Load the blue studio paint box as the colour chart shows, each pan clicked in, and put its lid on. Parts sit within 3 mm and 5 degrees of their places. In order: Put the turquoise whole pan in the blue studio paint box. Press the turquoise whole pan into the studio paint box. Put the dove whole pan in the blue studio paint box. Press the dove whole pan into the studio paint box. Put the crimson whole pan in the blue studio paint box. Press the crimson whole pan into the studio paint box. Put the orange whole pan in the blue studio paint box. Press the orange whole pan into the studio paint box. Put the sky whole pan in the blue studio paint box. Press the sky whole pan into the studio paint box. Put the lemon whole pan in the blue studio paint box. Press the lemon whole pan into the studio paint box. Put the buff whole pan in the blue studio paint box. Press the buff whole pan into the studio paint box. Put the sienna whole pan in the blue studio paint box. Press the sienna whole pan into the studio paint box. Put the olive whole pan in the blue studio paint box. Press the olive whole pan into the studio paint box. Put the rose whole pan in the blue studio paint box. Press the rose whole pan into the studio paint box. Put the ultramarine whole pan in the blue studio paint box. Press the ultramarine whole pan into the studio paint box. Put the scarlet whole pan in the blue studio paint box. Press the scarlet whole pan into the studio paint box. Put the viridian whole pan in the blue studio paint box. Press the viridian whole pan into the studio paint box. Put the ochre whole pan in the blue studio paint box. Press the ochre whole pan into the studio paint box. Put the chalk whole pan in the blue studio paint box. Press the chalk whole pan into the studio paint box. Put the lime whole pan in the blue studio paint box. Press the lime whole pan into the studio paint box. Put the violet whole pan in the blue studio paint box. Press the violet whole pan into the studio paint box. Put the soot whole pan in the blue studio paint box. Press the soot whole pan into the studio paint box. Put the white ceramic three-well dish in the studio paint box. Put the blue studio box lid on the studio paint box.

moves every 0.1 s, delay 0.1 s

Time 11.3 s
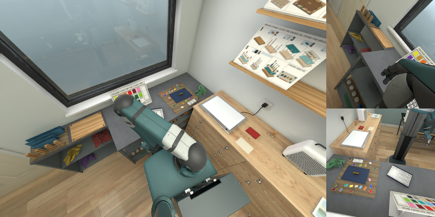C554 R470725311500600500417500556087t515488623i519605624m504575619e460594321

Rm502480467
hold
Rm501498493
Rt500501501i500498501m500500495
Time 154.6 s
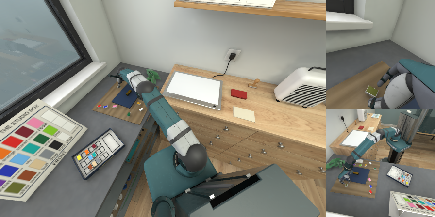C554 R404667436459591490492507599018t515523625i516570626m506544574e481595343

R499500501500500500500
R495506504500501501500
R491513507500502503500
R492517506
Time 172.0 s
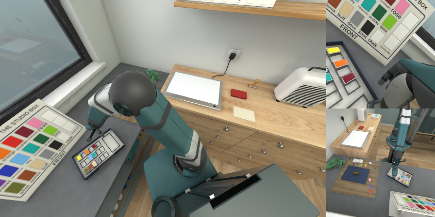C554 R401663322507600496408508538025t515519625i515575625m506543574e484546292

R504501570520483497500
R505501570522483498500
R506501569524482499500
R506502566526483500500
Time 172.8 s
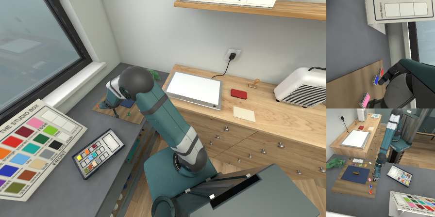C554 R403664375499580560400501496026t515519625i515575625m506543574e482555310

R503508513511496502500
hold
R501500501
R500500500
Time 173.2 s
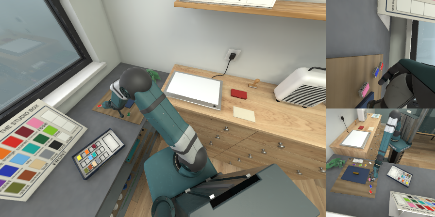C554 R404666380494572570400500491026t515519625i515575625m506543574e480558314

R500502500
R501508499
R502514499499501500500
R501517499
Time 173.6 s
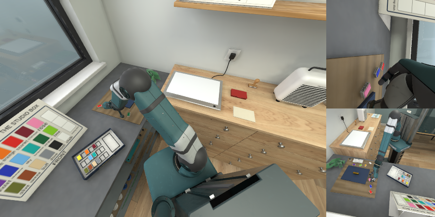C554 R404669380494572569400500492026t515519625i515575625m506543574e479560315

R500514500t500506499i500495500
R500509499i500491500
Ri500496500
Rt500504500i500496500
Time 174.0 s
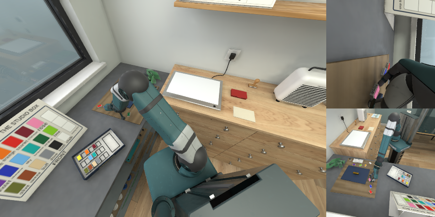C554 R404673379494572569400500492018t515523624i515570625m506543574e477562316

Ri500497500
Rt500503500
Rt500499500i500499500
Rm500500499
R500500501498501500500
R499498502489507500500t500502500i500498500m500500498
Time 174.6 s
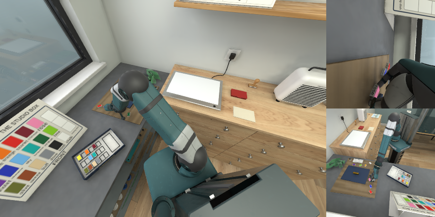C554 R404673379494572569400500492016t515524624i515568625m506543574e477562316

R499497504480514500500
R498497505475519501500
R498498505475522502500
R499498504477523504500
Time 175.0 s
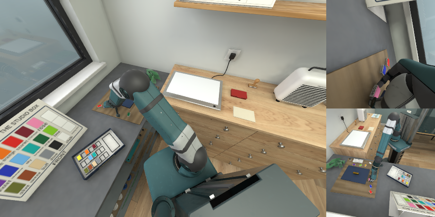C554 R404673380507590542401500517015t515525624i515568626m506543572e478562317

R500498504479525506500
R501499504480526508500
R501500504482526509500
R501500504483526510500
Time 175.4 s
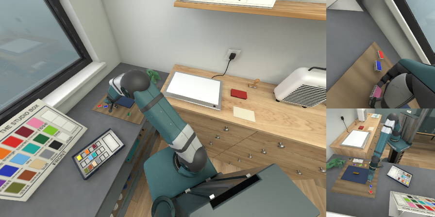C554 R404673380507599515411499546015t515525624i515568626m506543572e478563319

R502500504484527511500
R503500503486527513500
R504501503487527515500
R504501502488526516500
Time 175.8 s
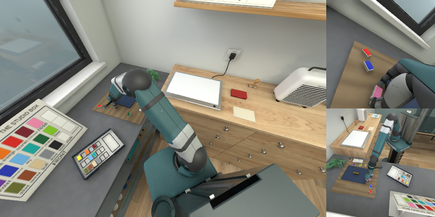C554 R404673381489599492439500579015t515525624i515568626m506543572e480563320

R504502502489526518500
R505502501491525520500
R505502500492522519500
R503502500
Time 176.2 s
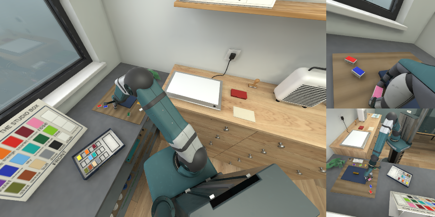C554 R405673381460591487470500595015t515525624i515568626m506543572e481562321

R500502500499502501500
R500501501501498498500
R500501500
hold
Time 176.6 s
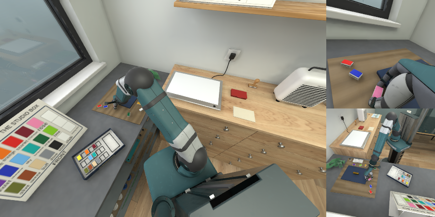C554 R405674381458590487471500596015t515525624i515568626m506543572e481562321

hold
Rt500505499i501495499m500500499
R500500500t500507498i501493498m500500497
R500494500i501493498
R500487501i500494499m500500497
R500483501t500506499m500500497
R500484500m500500497
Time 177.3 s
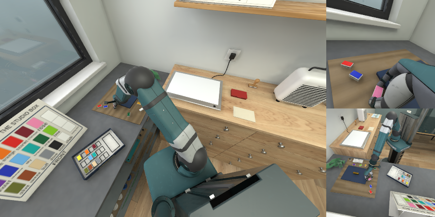C554 R405671381459590487471500596014t515526624i515567625m506543569e482561320

R500490500
Rm500501498
R500499500
hold
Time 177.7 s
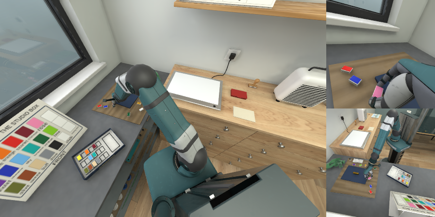C554 R405667381459590487471500596015t515526624i515567626m506544566e484559319

R500499498500499500500t500507499i501493498
R499495489500498500500m500500499
R497490476500496500500
R495491458500493500500
R494495443500491500500
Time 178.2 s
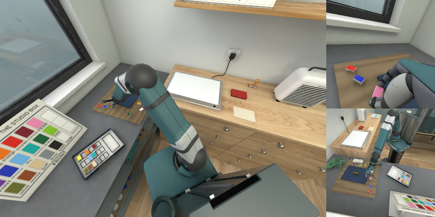C554 R404664375459590486467500595015t515526624i515566625m506544565e485555314

R492498433500489500500
R491499430499488500500
R490500428499487499500
R490500428499487500500
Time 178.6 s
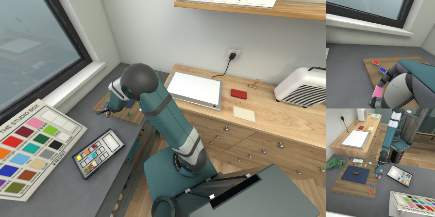C554 R402664349462590480454500589014t515526624i515566625m506544565e485549303

R490501427500486500500
R491501429500486500500
R492502436499488500500
R492504447499490500500
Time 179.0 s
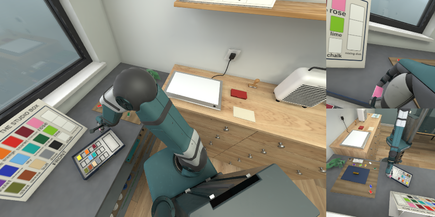C554 R399664321467591474438499578014t515526624i515566625m506544565e484546293

R494511462499493500500
R496516475499495500500
R498512487
R499505495500499500500
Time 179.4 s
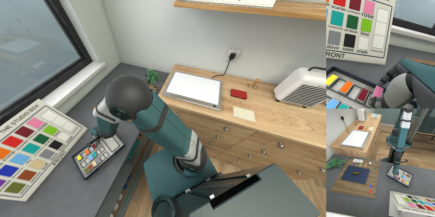C554 R397669307469590471431500572014t515526624i515566625m506544565e480548290

hold
hold
hold
R500504500
R500509500
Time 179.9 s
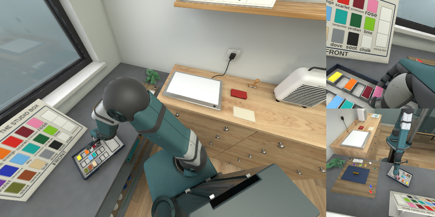C554 R397669307469590470431500572014t515526624i515566625m506544565e480549290

R500510500
R500508500
R500504500
hold
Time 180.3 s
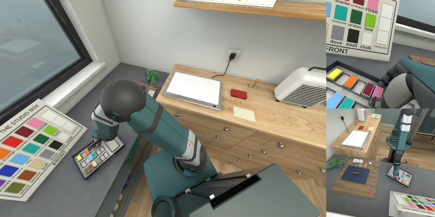C554 R396673307469590470431500572014t515526624i515566625m506544565e477551291

hold
Rt500505499i501495499
Rt500502500i500498500
R501500500t500499500i500501500
Rt500497500i500503500
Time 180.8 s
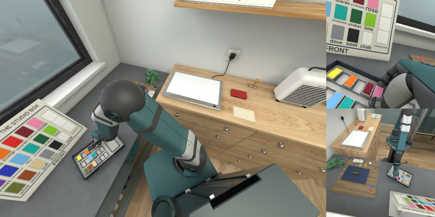C554 R396673307469590470431500572015t515525625i515567625m506544565e477551291

Rt500497500
Ri500502500
hold
Ri500502500
hold
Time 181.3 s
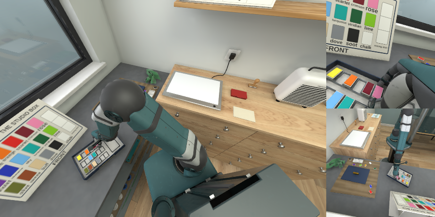C554 R397673307469590470431500572019t515522625i515569625m506544565e477551291

R500499499
R500498499i499503500
R501491498499500498500
R503484497499500495500
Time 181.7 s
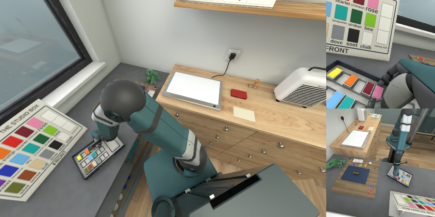C554 R397672306469590470431500572020t515522625i515570625m506544565e479550291

R508485493497499489500m500500503
R512492490496498485500i500499500m500500506
R508500492497498488500i501499500m500500506
R503505497m500500506
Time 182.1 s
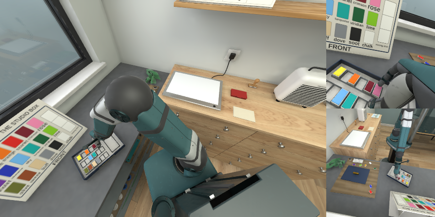C554 R400668304482592467430512571020t515522625i514572625m506544567e483546289

R500508501m500499504
R499508501m500500502
R499509501m500500502
R500511500i499503501
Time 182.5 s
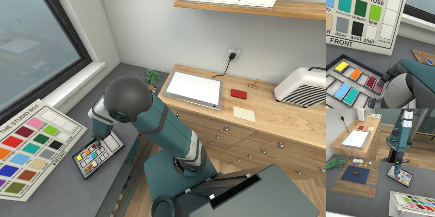C554 R400669303486593466430515570019t515522625i516569625m507543573e481547289

R500511499
Ri498507502
Ri498509502
R502509497499500498500i498510503
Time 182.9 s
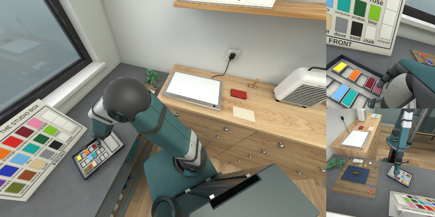C554 R400670304485593466430514570017t515522625i516565624m507544574e480548290

R502507497i497511503
R501496500500499497500i497512503
R499486505502497496500t500497500i497517502
R494481522507491495500i498516500
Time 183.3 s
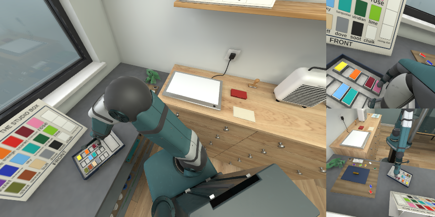C554 R401669305487593467430515569021t515522625i514573627m507544574e482547290

R490483538512485493500t500497500i501502499
R487491551516479491500i501495499
R486496557518476492500i501493499
R487498559519476494500
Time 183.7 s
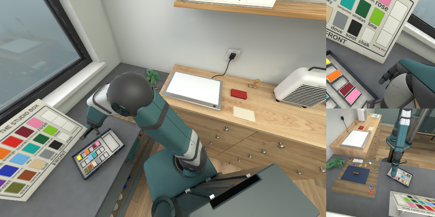C554 R397663321503598483417512554026t515519625i514578626m507544574e482548293

R489499559520476495500
R490500557521476496500
R491500554522476498500
R492501551523477499500
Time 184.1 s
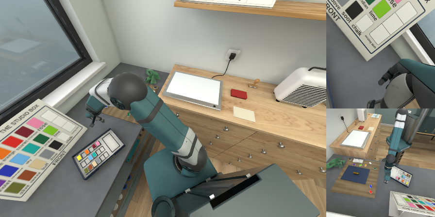C554 R392663345511599513404507525025t515519625i515575625m507544574e478554302

R493502548524478500500
R494502544525480502500
R496503540527482504500
R497504534528484505500
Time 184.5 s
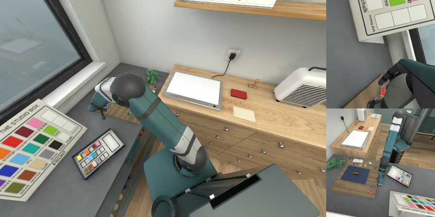C554 R388663367499586551400502494025t515519625i515575625m507544574e475560309

R498506529528486505500
R498509523525489506500
R499512517521492505500
R500509509513496503500
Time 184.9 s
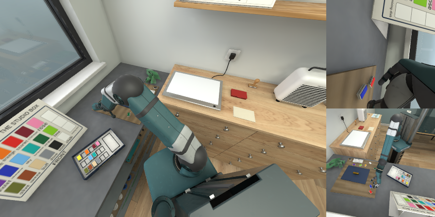C554 R387665377485565574402500480025t515519625i515575625m507544574e474563312

R501504503
R501500500501500501500
hold
hold
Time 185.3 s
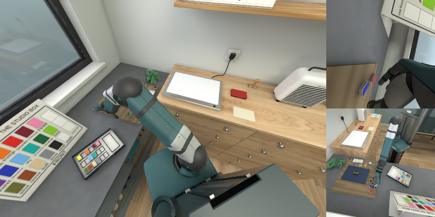C554 R387667379482559579403500477025t515519625i515575625m507544574e472566314

R501507499
R502514498
R502517498
R501515499t500505500i500495500
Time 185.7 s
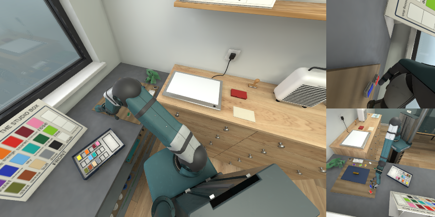C554 R387670378482559579403500477025t515519625i515575625m507544574e471568315

R501509499
hold
Rt500505500i500495500
Rt500505500i500495500
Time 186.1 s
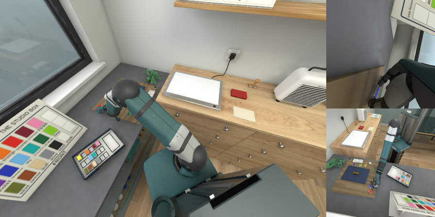C554 R388674378482559579403500477018t515524625i515570625m507544574e470570316

Rt500501500i500499500
Rt500501500i500499500m500500499
hold
R500500501498501499500t500503500i500498500m500500498
R498498502488506498500t500503499
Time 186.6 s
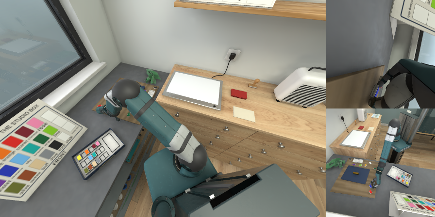C554 R388674378482559579403500477016t515525625i515569625m507544574e470570315

R497496503477511496500
R497496504472516496500
R498497504472519498500
R498498504473521500500
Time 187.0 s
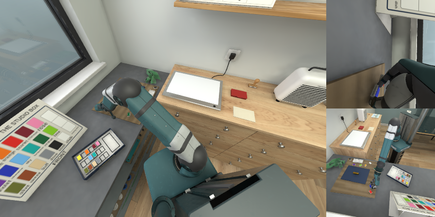C554 R387673379494578563400500491015t515526624i515569626m507544572e471569316

R498498504475523502500
R499498504477524504500
R500498505479525505500
R500499504480526507500
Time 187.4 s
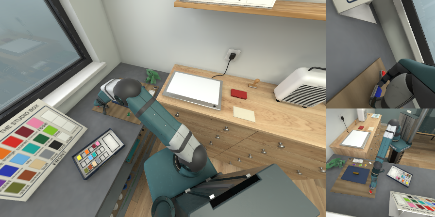C554 R387673379507595531403499523015t515526624i515569626m507544572e471571318

R501500504481527509500
R502500504483528510500
R503500504484527512500
R503501503486527513500
